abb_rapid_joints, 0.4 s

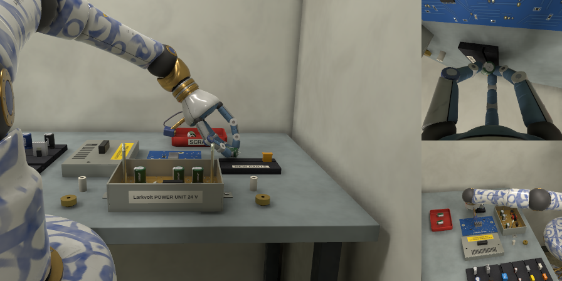R joints -34 69 -58 72 12 59 10, 629 -119 44, -3 -67 -74, 97 -19 13, 14, tips 0 -26 148, 8 5 147, -7 5 148. Torso joints 467. Base. Camera -151 -278 274, 93 25 -26, 26 -97 2
MoveAbsJ [-34.0,69.1,-57.7,71.7,11.8,59.2,9.6], vmax, fine, tool0;
g_MoveTo 13.7;
Set_thumb [0.0,-26.4,147.8];
Set_index [7.6,5.5,147.5];
Set_middle [-7.1,5.1,147.5];
Set_torso [466.9];
Set_base [0.0,0.0,0.0];

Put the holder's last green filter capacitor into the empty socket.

MoveAbsJ [-34.3,66.9,-58.4,71.5,10.7,61.0,8.7], vmax, fine, tool0;
g_MoveTo 0.0;
Set_thumb [0.0,-16.4,144.6];
Set_index [4.6,-1.9,144.6];
Set_middle [-4.5,-1.2,145.1];
Set_base [-0.1,0.0,0.0];
